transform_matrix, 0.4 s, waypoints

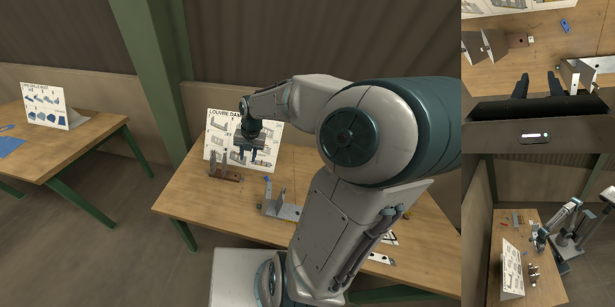R 449 102 231, 0 0 -100, -22 -98 0, 36. Base. Camera 6 153 679, 72 3 -69, 4 -100 0
matrix: 0.976 -0.220 0.002 0.449 -0.220 -0.976 -0.004 0.102 0.003 0.003 -1.000 0.231; gripper: 0.036
base: 0.000 0.000 0.000

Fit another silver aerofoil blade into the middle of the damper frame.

matrix: 0.975 -0.220 0.002 0.524 -0.220 -0.975 -0.004 0.202 0.003 0.003 -1.000 0.225
